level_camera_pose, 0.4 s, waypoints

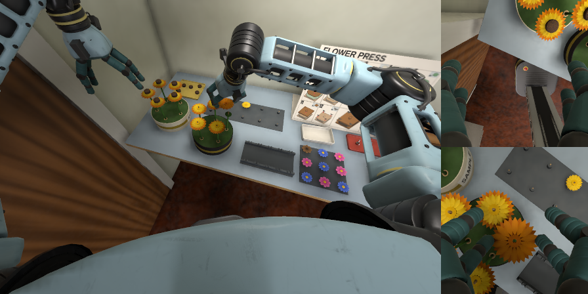R 15 355 406, -15 90 41, 94 0 35, 66, tips 19 -41 131, 19 41 131, -19 33 132, -19 -33 132. L -299 270 370, 0 100 0, 99 0 14, 112, tips 19 66 131, 19 -66 131, -19 -66 131, -19 66 131. Base. Camera 550, 0 86 51, 100 0 0
R504589351485590541594500535066t500500500i500500500m500500500r500500500 L425568342500600500599500514112t500500500i500500500m500500500r500500500 B500500500

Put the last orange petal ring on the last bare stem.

R506591346485590541594500535066m500491499r500509499
